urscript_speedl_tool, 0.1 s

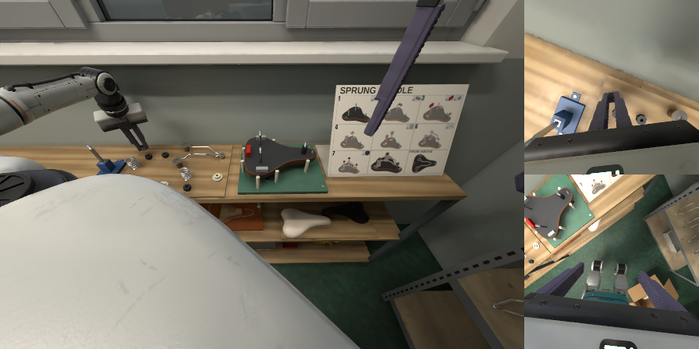R 194 116 152, 0 100 0, 75 0 -67, 128. L -472 421 555, -11 97 19, 86 0 52, 13. Base. Camera 468, 0 73 69, 100 0 0

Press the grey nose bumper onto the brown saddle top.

speedl(in_tool([0.000, 0.000, 0.000, 0.00, 0.00, 0.00]), a=5) # right
rq_move(0) # right
speedl(in_tool([-0.110, 0.192, -0.125, -0.04, -0.03, 0.19]), a=5) # left
rq_move(255) # left
set_base([0.000, 0.000, 0.00])
